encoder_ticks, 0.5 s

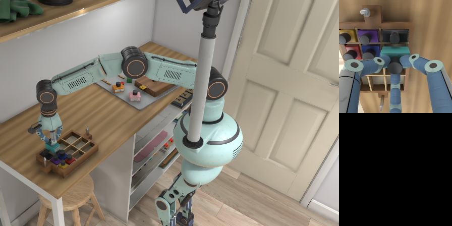R joints -51 64 49 -4 65 80, 433 530 102, 1 0 -100, 88 -47 1, 19, tips 0 -18 145, 15 8 144, -16 9 144. Torso joints 321. Base. Camera -457 1204 1115, 37 -71 -60, -83 -54 13
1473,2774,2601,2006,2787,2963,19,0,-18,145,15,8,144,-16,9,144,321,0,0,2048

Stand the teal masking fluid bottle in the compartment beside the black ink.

1478,2797,2573,2018,2804,2947,5,0,-4,137,-3,-2,134,2,-1,135,321,0,0,2048
